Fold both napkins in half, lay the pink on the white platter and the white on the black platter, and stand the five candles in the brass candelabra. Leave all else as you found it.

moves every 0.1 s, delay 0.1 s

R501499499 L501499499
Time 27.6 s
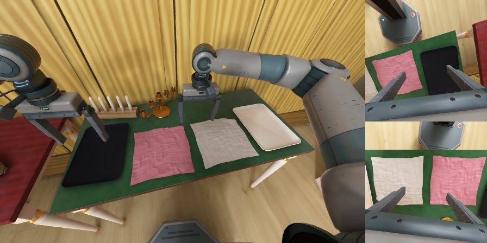C547 R515604352500600500400500491128e598545337 L416588313500600500400500491128e343535272

B500495503
B501483509
B502467518
B503453526
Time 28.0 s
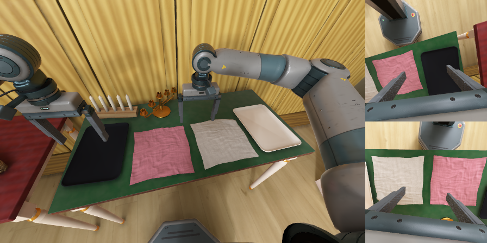C547 R516603352501600500400501491128e600545337 L417589313501600500400501491128e345534273

B503444530
B504441532
B503446530
B503456525
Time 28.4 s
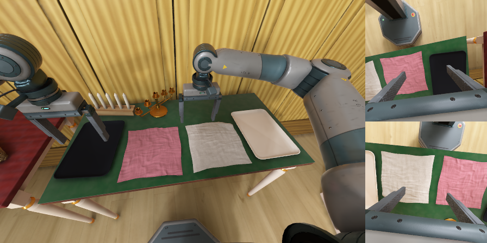C547 R515604352500600500400500491128e596545335 L416588313500600500400500491128e340534274

B502471516
B501487508
hold
hold
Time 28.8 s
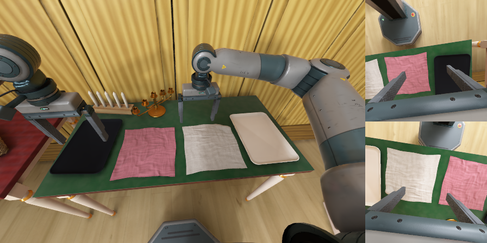C547 R514604352500600500400500491128e596545336 L415588313500600500400500491128e342535272

hold
hold
hold
hold
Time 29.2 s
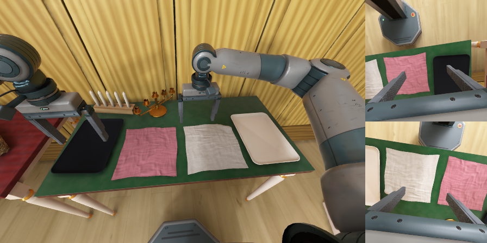C547 R515604352500600500400500491128e598545337 L416588313500600500400500491128e343535272

hold
hold
R489503502500500500493 L507505499500500500493
R477508507500501500481 L515512499500501500481
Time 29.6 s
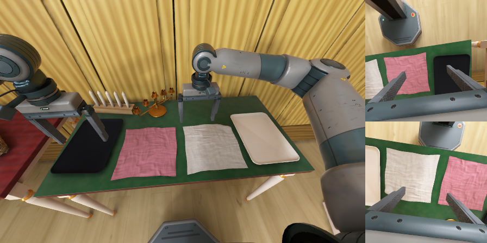C547 R514604352500600500400500491126e597545337 L416589313500600500400500491122e343535272

R461515512 L525520499
R450519515500501500488 L530526499500501500488
R444521516 L533530498500501500500
R443522517501501500488 L534532498500501500488
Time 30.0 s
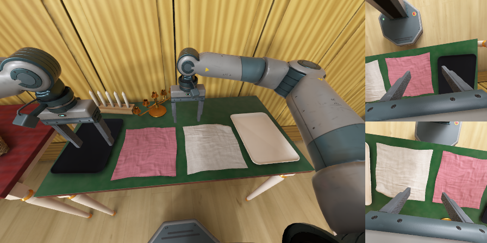C547 R498610357501600499400500492097e581548342 L425597313500600499400500492097e348537281

R444524517 L534534498
R445527518501501501489 L534538498501501499489
R446530518501501501500 L533542498
R448532518501501501488 L532545498501501499488e523525529
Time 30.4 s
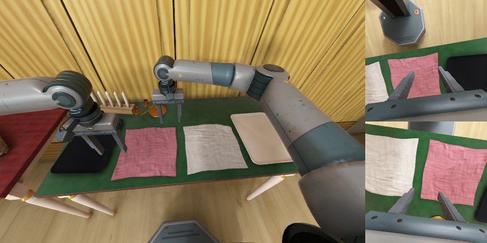C547 R479619363501600499400501493074e561553344 L436610313500600500400500493074e355544292

R450535518 L531548498500501500500
R451536519502501501489 L530551498500501500489
R453538519 L529553498500501500500
R455537517502501501494 L527552498501501500494
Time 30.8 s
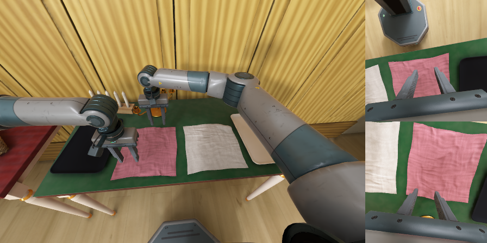C547 R464629369501600499400500494051e547558343 L445625313500600499400500494051e361550299

R462531514 L523544498
R472523511 L518533498
R484513507 L512519499
hold
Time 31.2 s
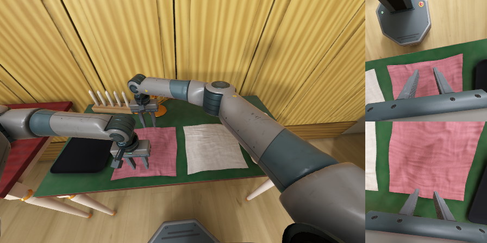C547 R451640374500600500400500495045e528564338 L453640312499600500400499495045e370564306

hold
hold
hold
hold
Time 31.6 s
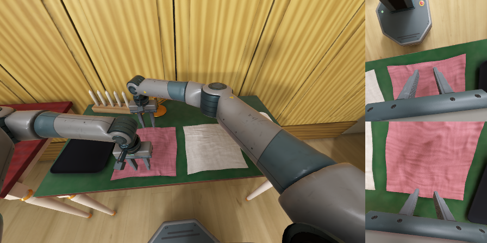C547 R450641374500600500400500495045e527565338 L454641312500600500400500495045e370564306

hold
R502498498 L501498499
hold
hold
R501498499
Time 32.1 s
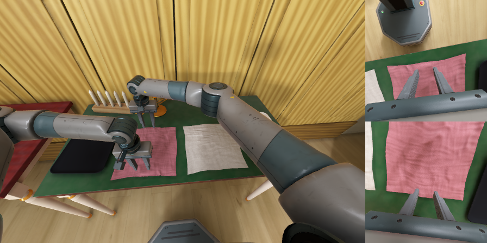C547 R450641374500600501400500495045e528564338 L454641312500600500400500495045e370564306

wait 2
R501511499 L501511498
R501524499499500500500 L501523498
R500531499 L500530498499500499500
R500528499 L500528499
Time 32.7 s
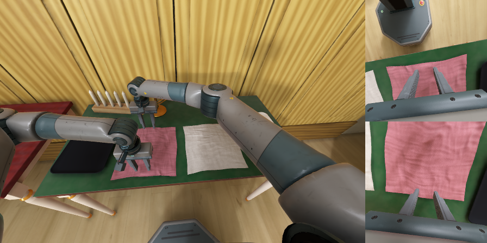C547 R450645374500600500400500495045e526568337 L454645312500600500400500495045e370568305

R501522499 L500523499e501511496
R502518499 L501519498
R502511499 L502511499
R501505499 L501505499
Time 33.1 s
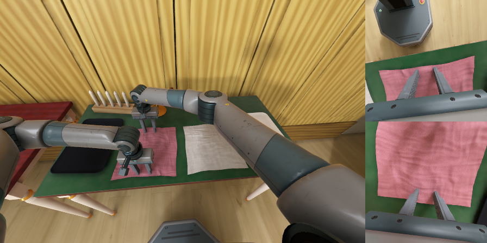C547 R450654374500600499400500495045e525572335 L454654312501600499400501495045e371572304

hold
hold
R500500499500500500490 L501501499500500500490
R500500499500500500490 L501501499500500500490
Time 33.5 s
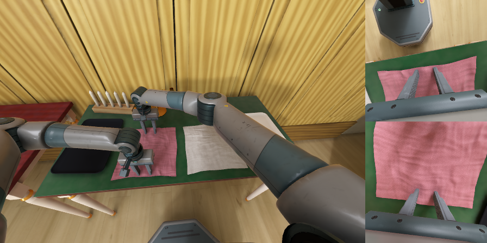C547 R450655374500600500400500495042e525572336 L453655312500600500400500495042e370573304

R501500499500500500490 L501500499500501500490
R501500499500500500490 L501500499500501500490
R501500499500501500490 L501500499500501500490
R501500499500501500490 L501500499500500500490
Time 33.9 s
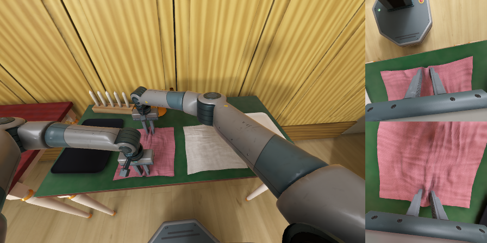C547 R450655374500600500400500495020e524572336 L453655312500600500400500496025e371572304

R501500499500501500490 L501500499500500500490
R501500499500500500492 L501500499500500500492
R501500499500500500495 L501500499500500500493
R501499499 L501499499
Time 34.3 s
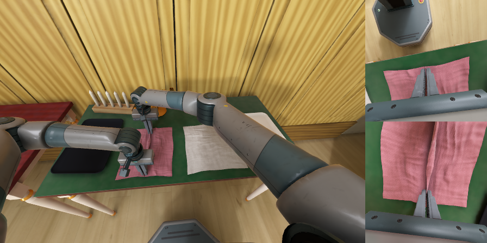C547 R450655374500600500400500496002e524572335 L453655312500600500400500496003e371572304

L501499499500500500495
hold
hold
R499486499 L499487499
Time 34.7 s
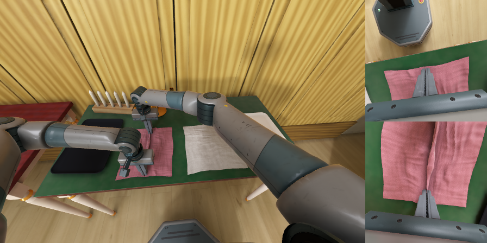C547 R450655374500600500400500496002e524572335 L454655312500600499400500496002e371572304

R497472499 L496473499
R494454499 L493454499
R492443498 L491444499
R491437498 L491437499
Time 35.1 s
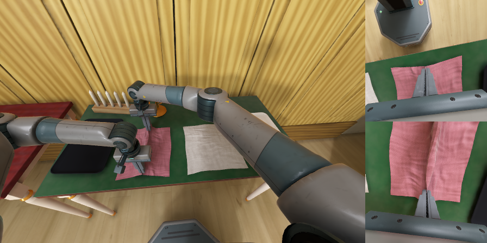C547 R449645374500600500400500496002e524568336 L452645312500600500400500496002e369568304

R491435498500499500500 L491436499e490457497
R495437499 L495437499500499500500e493456498
R501444499 L501444499
R515471500 L515471499
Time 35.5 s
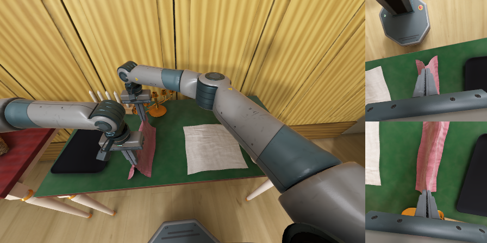C547 R446621374500600500400500495002e523553338 L449621312501600500400501495002e365550303

R529503500 L529503500
R539528501 L538528501
R541537502 L540537502
R538537501 L538537501
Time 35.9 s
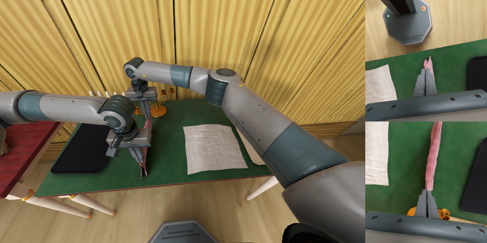C547 R454624375500600500400500495002e531554340 L458624313500600500400500495002e372551309

R534535500 L535536500
R530535499 L531535499
R529534500 L529535500
R528535500 L527535500e527525510
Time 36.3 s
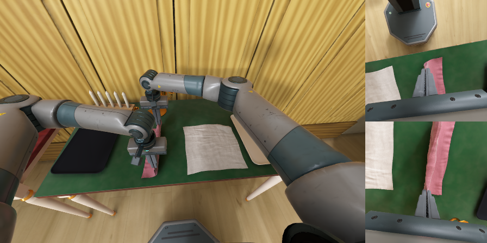C547 R467638375500600500400500495002e545563342 L470638313500600500400500495002e386564317

R526534501 L526534501
R524532500 L524531500
R521527500500500500516 L521526500500500500516
R516517499 L516517499
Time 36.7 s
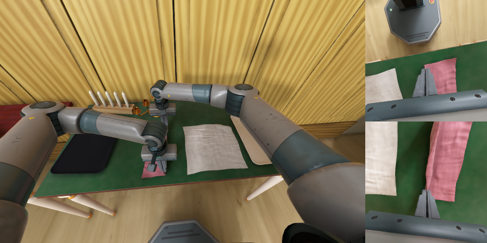C547 R475650375500600500400500495002e552569341 L478650313500600499400500495007e395572320

R513507500500500500520 L513508500500500500515
R517500500 L517501500
R524496500500500500526 L524496501501500500506
R527489500 L527489501
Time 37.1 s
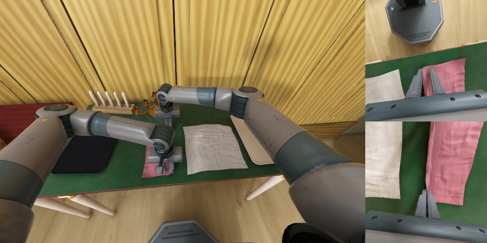C547 R481652376500600500400500495026e558570341 L484652314500600499400500495028e401574322

R525484500 L524483500
R515485500 L515485500
hold
R501496499
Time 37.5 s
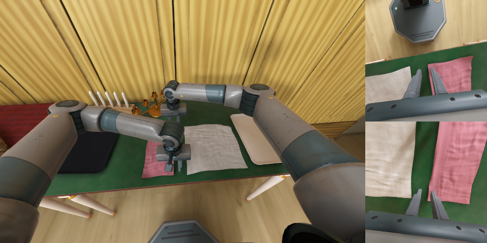C547 R487647376500600500400500495028e564568342 L490647314500600500400500495028e407573325

L500499499
R500499499
hold
hold
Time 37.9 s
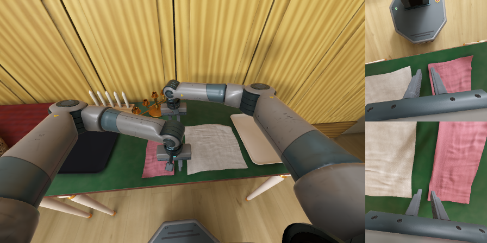C547 R487647376500600499400500495028e564567342 L490647314500600500400500495028e407573325

hold
R500500498
hold
hold
R500499499
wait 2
R509489501500500500512 L509490501500500500512
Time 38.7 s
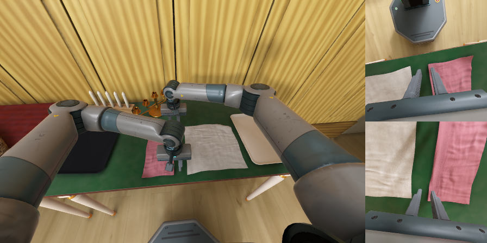C547 R487648376500600499400500495028e564568342 L490647314500600500400500495028e407573325

R520480502500500500517 L520481502500500500517
R536477504 L537477504
R549483504 L550483505e549491513
R558491506500499500500 L559491506e557494512
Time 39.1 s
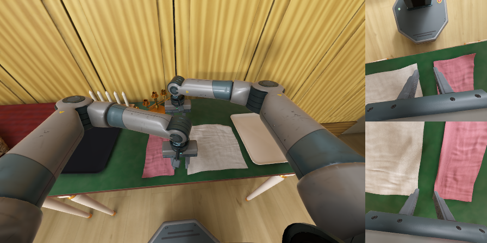C547 R495642377500600500400500495045e570565342 L498642315500600500400500495045e413570327

R561497507 L562497507500499500500
R561501507 L562500508
R560502507 L562502507
R559502506500499500500 L560502507
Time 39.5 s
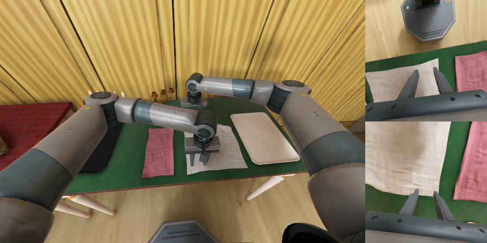C547 R517641380500600500400500494045e590563338 L522641318499600499400499494045e438569330

R556501506 L558502506501499499500
R547501505 L548501505
R534500503 L536501503
R519500501 L519500502
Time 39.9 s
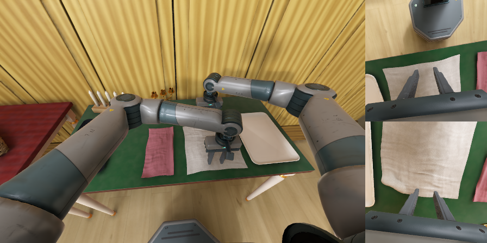C547 R534642382499600500400499493045e602562333 L539642320499600500400499493045e455570329

R507499500
R501499500500500499500
hold
L500499499
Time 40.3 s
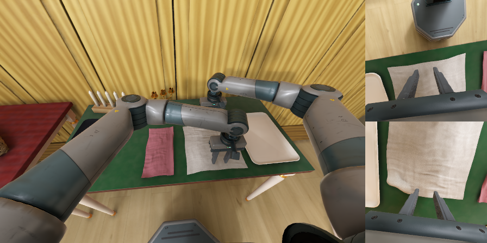C547 R537642383500600500400500493045e604562332 L541642321500600500400500493045e457570329

hold
hold
R499498499
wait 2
R498510499 L498511499
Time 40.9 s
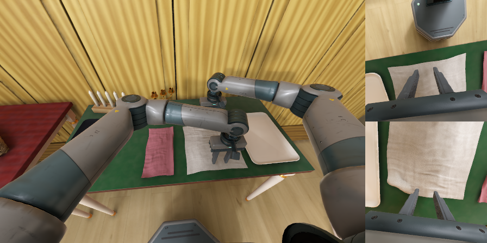C547 R537642383500600500400500493045e604562332 L541642321500600500400500493045e457570329

R498521499 L498522500e500512497
R499528498 L497529500e500516496
R499526499 L498527500e500514496
R499522499 L498523499e499512497
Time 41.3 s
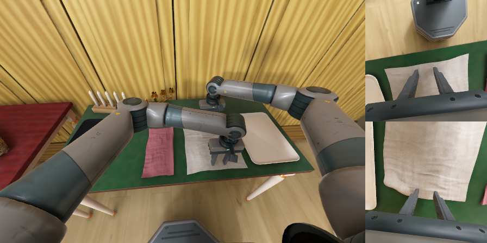C547 R536649383500600499400500493045e603566332 L541649321500600500400500493045e457575328

R499517499501499500489 L499518499500500500488e500511497
R499510499 L499511499e500507498
R499504499501500500489 L500504499500500500489
hold
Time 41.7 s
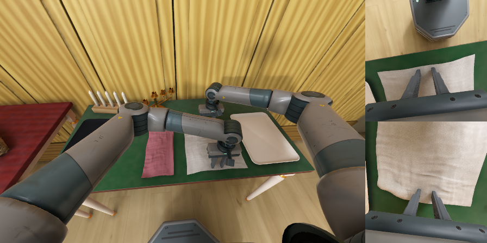C547 R536655383500600500400500492034e602569332 L541655321500600500400500493033e457577327

R500500499500501500488 L499501499500500500490
L499501499500500500490
R500500499500501500494 L499501499500501500494
R500500499500500500494 L499501499500501500494
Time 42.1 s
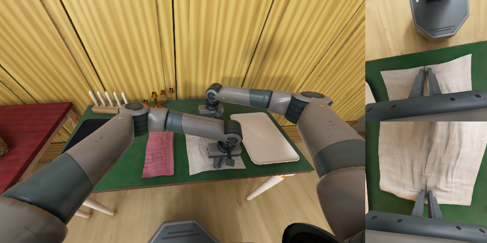C547 R536655383500600500400500493011e602569332 L541655321500600500400500493013e457577327

L499501499500501500495
R500499499 L499500499
hold
hold
hold
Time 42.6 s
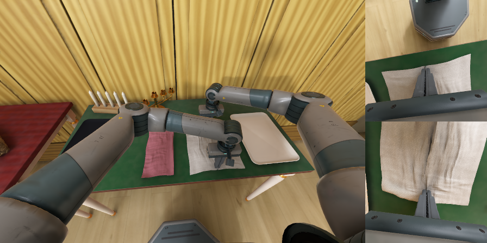C547 R536655383500600500400500493002e602569332 L541655321500600500400500494001e457577327

R501486499 L501487499
R504472500 L503473499
R506453500 L507454499
R508443499 L508443499500499500500
R510436499 L509437499
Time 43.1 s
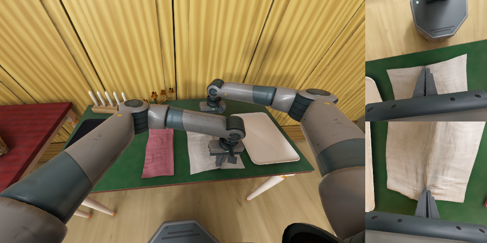C547 R538645383500600500400500493002e606562331 L543645321500600500400500494001e459570328

R509435500 L509435500e510461505
R506437500 L506437500
R499444499 L500444499
R485471498 L485472497
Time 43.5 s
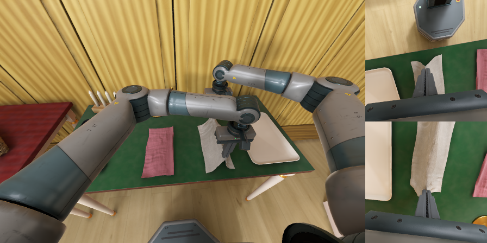C547 R541623383500600500400500493002e608552331 L545623322500600500400500493001e461557330

R471502497 L471503497
R462528496 L462527497
R460537497 L460536497
R463538496 L463537496
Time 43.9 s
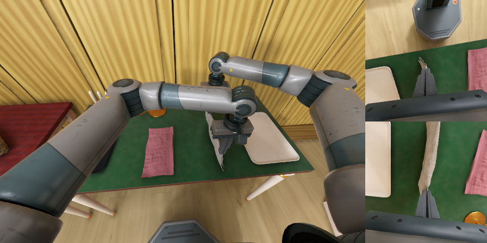C547 R532623382500600500400500493002e601554335 L537624321500600500400500493001e451561331

R466536496 L466537495
R470535496 L469536496
R472534497 L471535497
R473534497 L473535497e473519496
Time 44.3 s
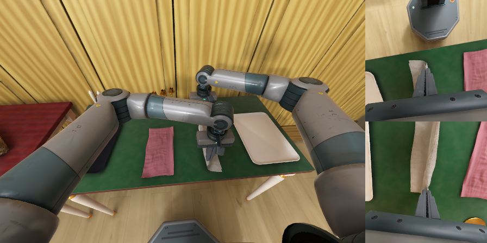C547 R521636381500600500400500493002e592562337 L525637320500600500400500493001e440569331

R474534498 L474533498
R476531497 L476531497
R480527498500499500516 L479527497500500500516
R484517498 L484518497
